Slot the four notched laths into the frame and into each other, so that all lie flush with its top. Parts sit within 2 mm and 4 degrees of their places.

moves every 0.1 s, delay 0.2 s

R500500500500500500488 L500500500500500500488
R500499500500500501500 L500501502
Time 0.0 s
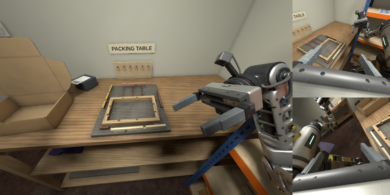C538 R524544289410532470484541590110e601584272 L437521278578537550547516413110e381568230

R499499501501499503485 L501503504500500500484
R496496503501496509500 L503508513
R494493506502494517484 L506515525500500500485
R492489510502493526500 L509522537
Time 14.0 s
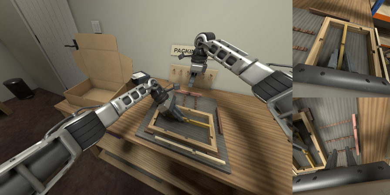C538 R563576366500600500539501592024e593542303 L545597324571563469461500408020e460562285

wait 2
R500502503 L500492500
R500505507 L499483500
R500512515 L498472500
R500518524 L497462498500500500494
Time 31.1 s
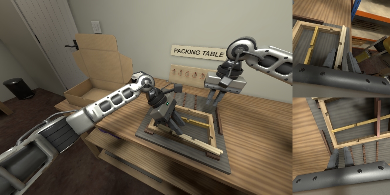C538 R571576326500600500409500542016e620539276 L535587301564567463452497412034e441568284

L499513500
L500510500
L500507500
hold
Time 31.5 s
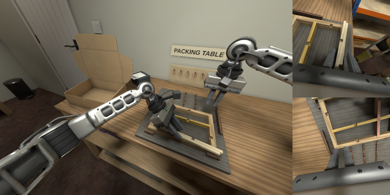C538 R571576326500600500409500542016e620539276 L535593301564567462452497413034e440571283

hold
L500499500500500500466
hold
hold
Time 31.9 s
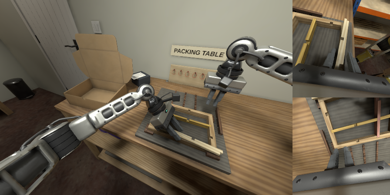C538 R571576326500600500409500542016e620539276 L535594300564567462452497412034e440571282

L500500500
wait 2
L500494500
R500500500500500500503 L500486500
R499500499500501500500 L500474500
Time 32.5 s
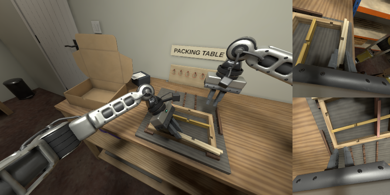C538 R571576326500600500409500542016e620539276 L535594300564567462452497412019e440571283

R496499498499504500503 L500466500
R490498495497509499500 L499462500501501500500
R483497493495515498506 L498463500502501500500
R475497489493521499500 L493474502506502499500
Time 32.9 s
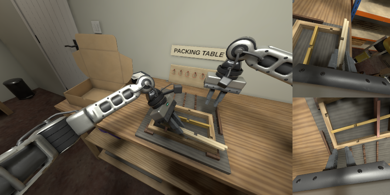C538 R570576325500600499411500546021e619539277 L535582301564567462452497412019e440564285

R469496487492526499500 L486485504512503498500
R466495485491529500500 L477494506520505496500
R465494485491530501500 L470499509526507495500
R465494485491530502500 L467500510529508493500
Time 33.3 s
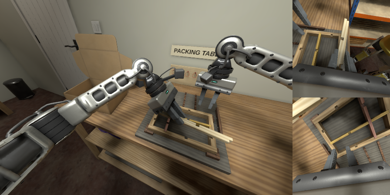C538 R559574321500599488431508572027e613540286 L530572302564570470448510415019e434560286

R464495486491530503500 L466500510531508492500
R464495486491530504500 L465500510531508491500
R463494486492531505500e496496505 L465499510530508490500
R463494486493531506500 L466498509530508490500
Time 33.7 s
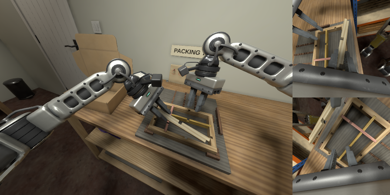C538 R543572314489597477468518593027e608540291 L516572306570571495443551435019e416564279

R463494487493530507500 L468497508529508489500
R464494488494529508500 L473497507524507490500
R465495490495528508500 L479498505518505492500
R471495492496524507500 L488498503511503495500
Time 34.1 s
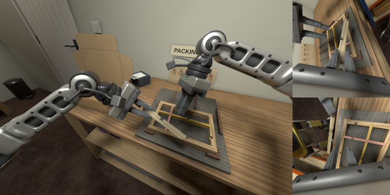C538 R527569308469592477510527596027e607539292 L501571310581557514448581471019e401571265

R478496493497519505500 L494499502505501498500
R487498496498512503500 L498500501502501499500
R493499498499506502500
hold
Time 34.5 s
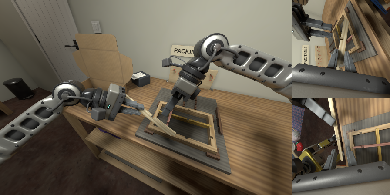C538 R515567305455588485537534586027e606539293 L496570311585549519453587486019e398574260

hold
hold
R498504500502500499500
R495508499503501498500
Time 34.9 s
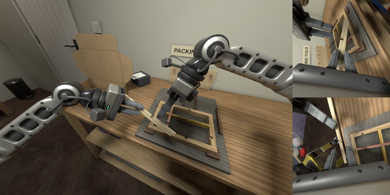C538 R514567305453587486540535585027e606539293 L496570311585549519453587486019e398574260

R492512497503501498500
R492515497
R492516498
R493514499
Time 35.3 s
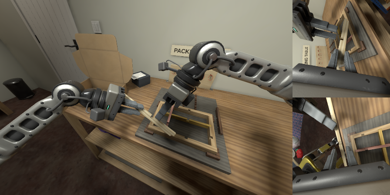C538 R511572304455589490541531586027e605541294 L496570311585549519453587486019e398574260

R495510499
R497507499
hold
hold
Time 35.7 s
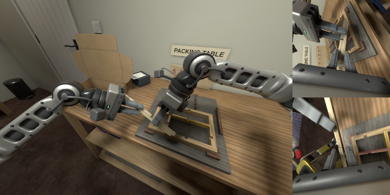C538 R509577303455589490541531586027e603543296 L496570311585549519453587486019e398574260

R500500500500501500472
hold
hold
hold
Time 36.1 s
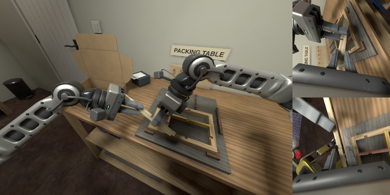C538 R509577303455589490542531585009e603543296 L496570311585549519453587486019e398574260

L500500500500499500500
hold
hold
L500500500500500500526
hold
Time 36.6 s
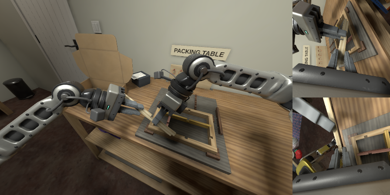C538 R509577303455589490542531585009e603543296 L496570311585549519453587486019e398574260

hold
hold
L500500499
L498498495
L495496490
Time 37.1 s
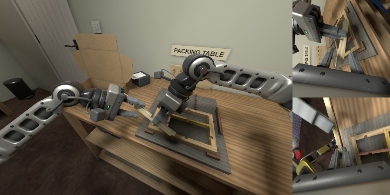C538 R509577303455589490542531585009e603543296 L496570311585549519453587486045e398574260

L492494484
L491494481
R503500500500499499500 L491495487
R508500500501499497500 L492497494
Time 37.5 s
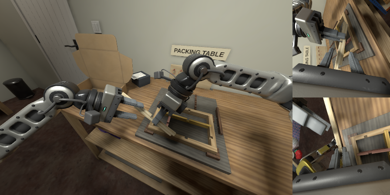C538 R509577303455589490542531585009e603543296 L494568306585549519453587486045e394573256

R520501502502499493500 L485497496
R533501503503497489500 L475495495
R547501503504496484500 L465493493
R558502504505496480500 L461492492
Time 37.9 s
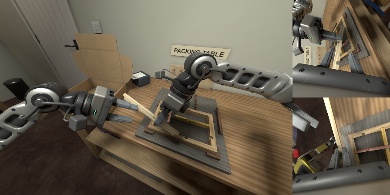C538 R515577304462592491543526587009e606541293 L488566302585549519453587486045e389571251

R560504505506495480500 L464493492
R554506505506495482500 L470494493
R540515504504497486500e512498485 L481496496
R526524502502498491500 L491498499
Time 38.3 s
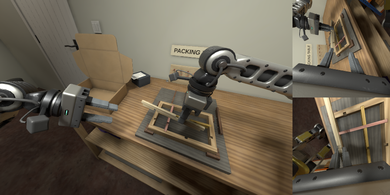C538 R539579306488599497541508591009e614539285 L472563299585549519453587486045e381567239

R513529501501499495500 L497500500
R505529501 L499500500
R501521500
R500512500
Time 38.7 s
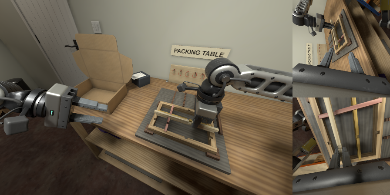C538 R549589306500600500539500592009e616541281 L468563298585549519453587486045e380566237

hold
hold
hold
hold
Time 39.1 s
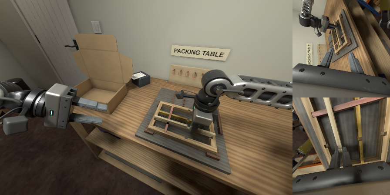C538 R549594306500600500539500592009e616542281 L468563298585549519453587486045e380566237

R500500500
R499502500
R499504500
R500505500
R500505500
R500505500
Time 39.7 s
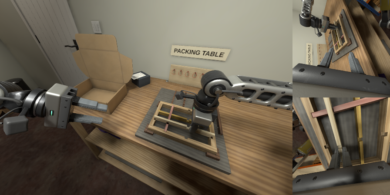C538 R549595306500600500539500592009e616542281 L468563298585549519453587486045e380566237

R500506500
R500506500
R500506500
R500506500
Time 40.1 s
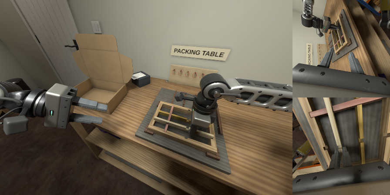C538 R549597306500600500539500592009e616543281 L468563298585549519453587486045e380566237

R500505500
R500505500
R500504500
hold
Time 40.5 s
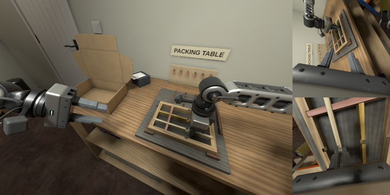C538 R549600306500600500539500592009e616544281 L468563298585549519453587486045e380566237

hold
R500501500500500500511
R500500500
hold
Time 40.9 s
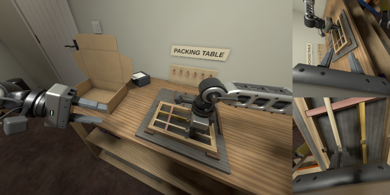C538 R549600306500600500539500592019e616544281 L468563298585549519453587486045e380566237

hold
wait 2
R500495500
R500489500
R501480500500501500500
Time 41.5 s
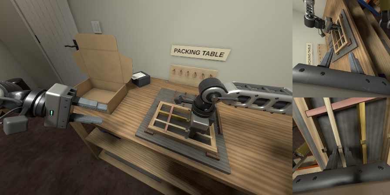C538 R549599306500600500539500592020e616544281 L468563298585549519453587486045e380566237

R502475501500502500496
R506476503500507500500
R512481505500514500500
R520489508500522500500
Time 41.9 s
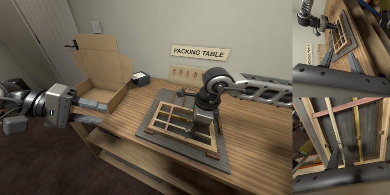C538 R550590307500600500544500590016e617541280 L468563298585549519453587486045e380566237

R526496511500528500500
R529500512500532500500
R530501513500534500500
R531500514500535500500
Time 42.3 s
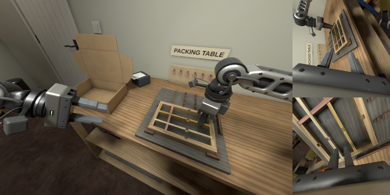C538 R560587311500600500575500566016e621540273 L468563298585549519453587486045e380566237

R531500514500535500500
R531500513500535500500
R531500513500535499500
R531500513500534499500
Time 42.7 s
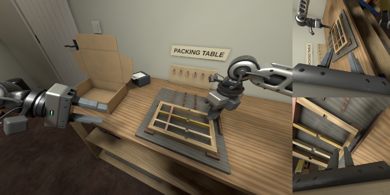C538 R574587317500600500598500518016e624539266 L468563298585549519453587486045e380566237

R529502512500532500500
R524506510500527500500
R519509508500521499500
R511508505500513499500
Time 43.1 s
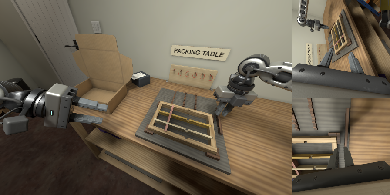C538 R586588322500600500596500471016e626538262 L468563298585549519453587486045e380566237

R505506503500506500500
R502504501
hold
R500500500501500500500
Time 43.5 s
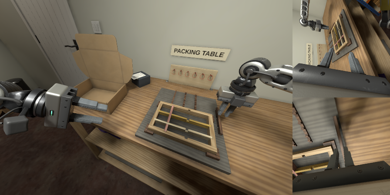C538 R590591324500600499591500459016e626539262 L468563298585549519453587486045e380566237

hold
hold
R500505500
R500510499
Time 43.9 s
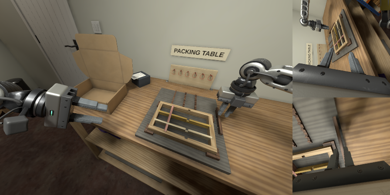C538 R590591324500600500591500458016e626538261 L468563298585549519453587486045e380566237

R500515499
R500517500
R500517500
R500515500
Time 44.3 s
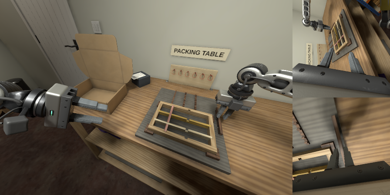C538 R590597324500600500591500459016e626539261 L468563298585549519453587486045e380566237

R500511500
R500507500
hold
R500501500
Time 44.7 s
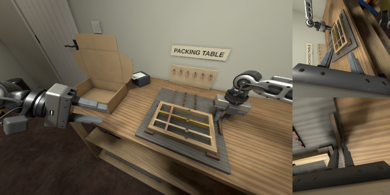C538 R590602324500600500591500459016e626539261 L468563298585549519453587486045e380566237

R500500500500500500484
hold
hold
hold
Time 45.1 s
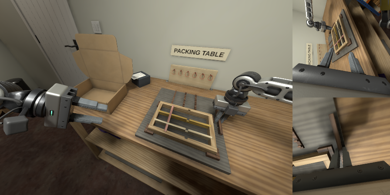C538 R590602324500600500591500459009e626539261 L468563298585549519453587486045e380566237

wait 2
R500495500
R500489500
R500481500
R499475500
R493479499
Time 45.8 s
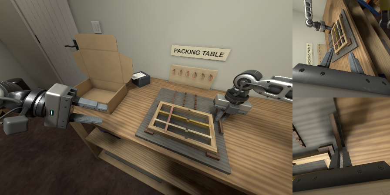C538 R590599324500600500591500459009e626539261 L468563298585549519453587486045e380566237

R486487498
R474495496499499500500
R463498494
R455500493e491501523 Le500500500
